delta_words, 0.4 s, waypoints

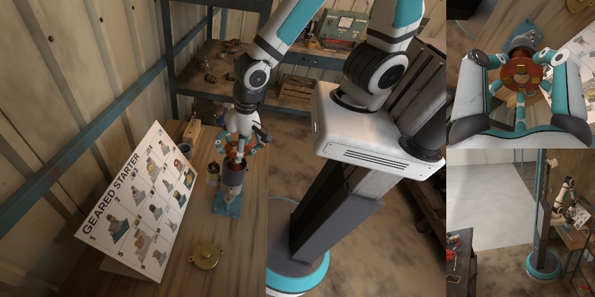R 84 449 467, 0 100 1, -94 0 35, 78, tips 0 -45 146, 44 -14 146, 29 39 146, -28 38 147, -43 -14 146. Camera 1498, 6 70 72, 100 -8 0

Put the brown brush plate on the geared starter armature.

R down 10 near 5 tipaway 0 close 15t500504499i495502499m496495499r504495499l505502499
